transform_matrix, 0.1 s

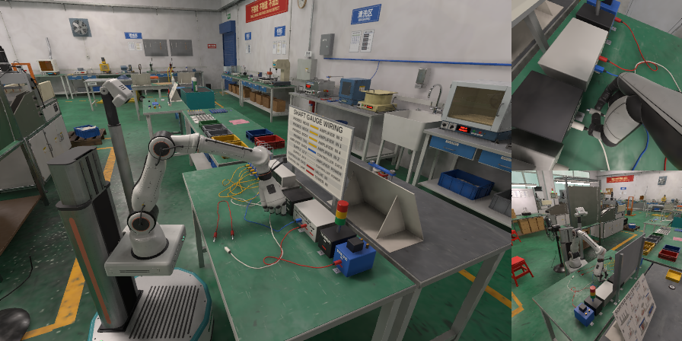R 685 93 849, 15 41 -90, 28 -89 -36, 0, tips 24 51 154, 26 80 157, 9 64 88, -14 61 79, -31 60 72. Base. Camera 557 -963 1554, 1 91 -42, 100 -1 0
matrix: 0.947 0.281 0.155 0.685 0.196 -0.890 0.412 0.093 0.253 -0.360 -0.898 0.849; gripper: 0.000; thumb: 0.024 0.051 0.154; index: 0.026 0.080 0.157; middle: 0.009 0.064 0.088; ring: -0.014 0.061 0.079; little: -0.031 0.060 0.072
base: 0.000 0.000 0.000

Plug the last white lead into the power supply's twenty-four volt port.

matrix: 0.950 0.272 0.156 0.687 0.192 -0.897 0.398 0.093 0.248 -0.348 -0.904 0.850; thumb: 0.025 0.057 0.152; index: 0.027 0.073 0.153; middle: 0.009 0.064 0.089; ring: -0.014 0.062 0.079; little: -0.031 0.059 0.072
